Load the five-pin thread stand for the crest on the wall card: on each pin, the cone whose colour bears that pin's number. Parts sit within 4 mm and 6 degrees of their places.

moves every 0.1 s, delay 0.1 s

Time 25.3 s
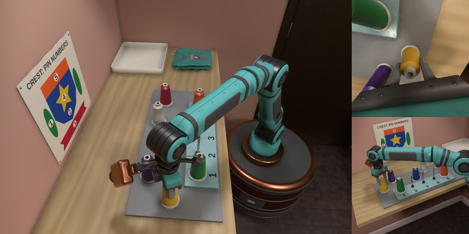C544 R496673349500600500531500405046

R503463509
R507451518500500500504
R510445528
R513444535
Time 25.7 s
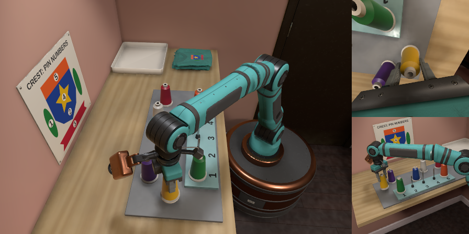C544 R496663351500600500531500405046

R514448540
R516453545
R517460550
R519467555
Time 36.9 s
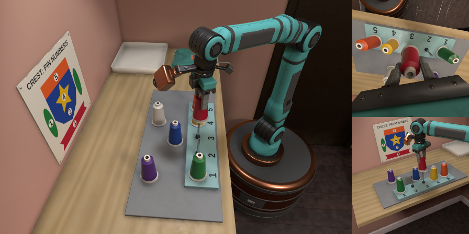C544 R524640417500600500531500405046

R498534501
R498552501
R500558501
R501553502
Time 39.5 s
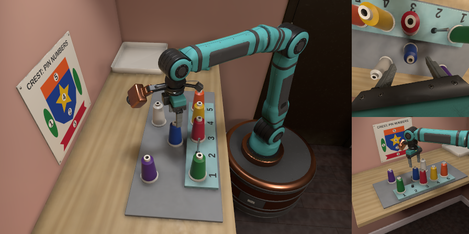C544 R500657415501600500531500405078

R501516500
R500532500
R500540500
R501535501
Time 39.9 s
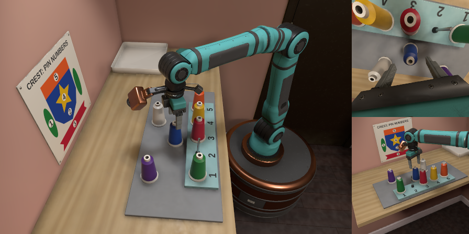C544 R500661415500600500531500405078

R501525501
R501516501
hold
R501503501
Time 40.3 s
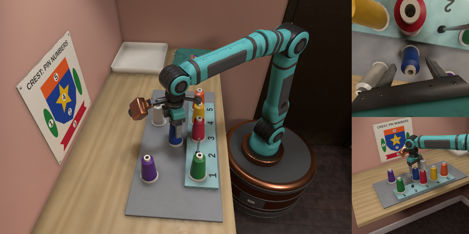C544 R500672415500600500531500405078

hold
R501499501500500500462
hold
hold
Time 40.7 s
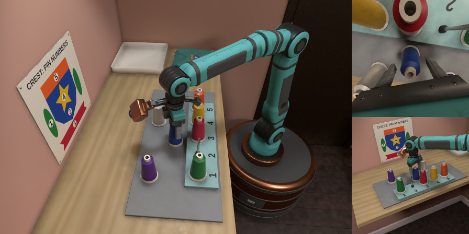C544 R500673415500600500531500405072

hold
R501496501
R501486501
R502473500500500501493
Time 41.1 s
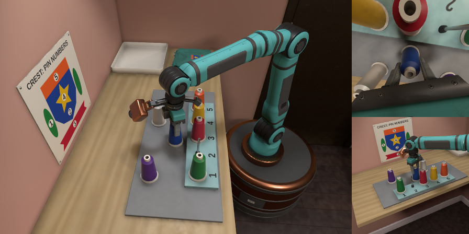C544 R500673415500600500531500405046

R506458497
R510447493500500500504
R514442489
R517443486
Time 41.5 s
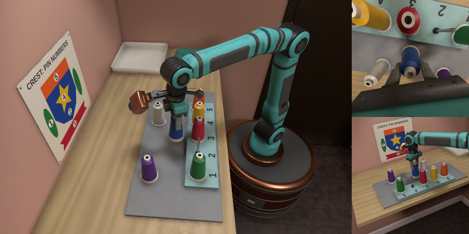C544 R502661414500600500531500405046

R522447481
R527453475
R534467469
R538482465
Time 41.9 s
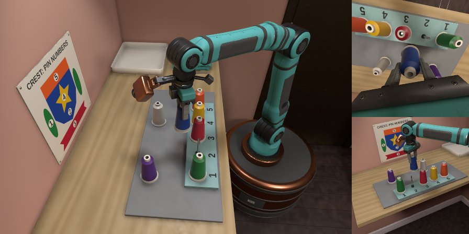C544 R508643408500600500531500405046

R536496468
R529503475
R517504485499500500500
R508502494
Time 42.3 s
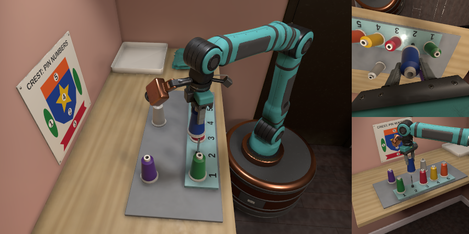C544 R520639397500600501531501405046

hold
hold
hold
R500516501
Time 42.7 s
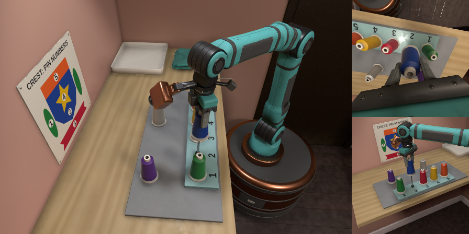C544 R522640395500600500531500405046

R499535500
R499552500
R499558501
R500552502
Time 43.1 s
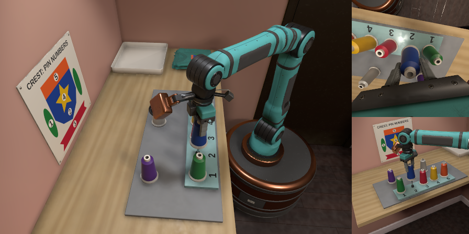C544 R522653394500600500531500405046

R501542502
R501528501
R501518501
R501510501
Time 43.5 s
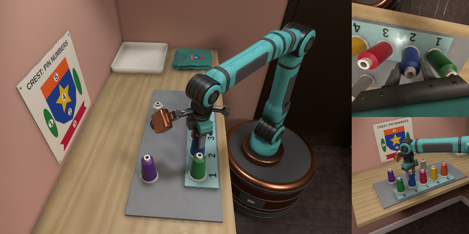C544 R522667394500600500531500405046

R501504501500500500532
R500501501
hold
hold
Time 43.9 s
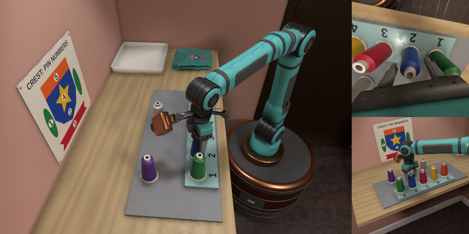C544 R522669394500600500531500405078

hold
hold
R501482501
R501464501
R501445501
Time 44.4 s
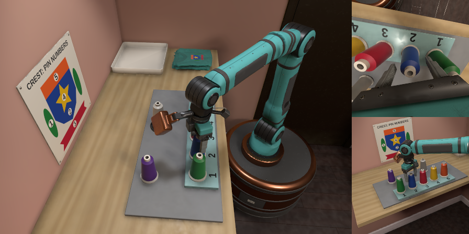C544 R522667394500600500531500405078

R501437501500500500532
R501439501
R501448502
R501466502
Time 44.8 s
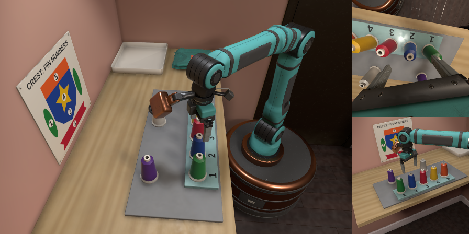C544 R522647394500600500531500405110

R501482502
hold
hold
R501499501
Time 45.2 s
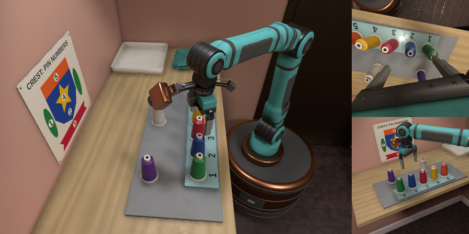C544 R522641395500600500531500405110

hold
hold
hold
hold
